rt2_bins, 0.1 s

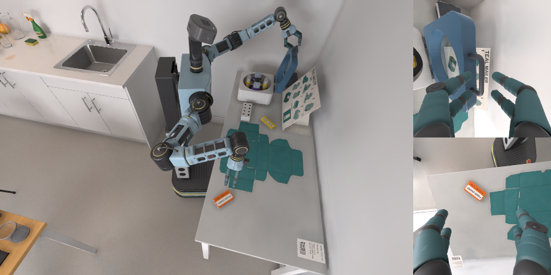R 218 -471 272, 0 0 -100, 34 94 0, 112, tips 19 -66 131, 19 66 131, -19 66 131, -19 -66 131. L 685 357 432, 62 -16 -77, 74 -19 64, 32, tips 18 24 131, 19 -25 131, -19 -25 131, -19 24 131. Base. Camera 91 -909 1094, 1 61 -79, 100 -2 -1

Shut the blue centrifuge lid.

0 128 128 128 128 128 128 0 128 128 128 128 128 128 128 128 128 128 128 128 131 128 123 128 128 128 196 128 127 128 128 129 128 128 129 128 128 127 128 128 128 128
